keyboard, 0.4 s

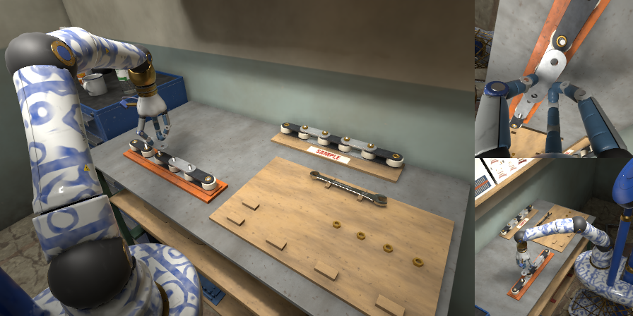R -287 436 764, 1 100 0, 63 0 77, 15, tips 0 -36 146, 5 2 146, -5 2 146. Base. Camera 542, -4 58 82, 100 7 0

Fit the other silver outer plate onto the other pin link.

> a21 f10 w15 z16 thumb 0 1 -1 index -2 -1 -2 middle 1 0 -3
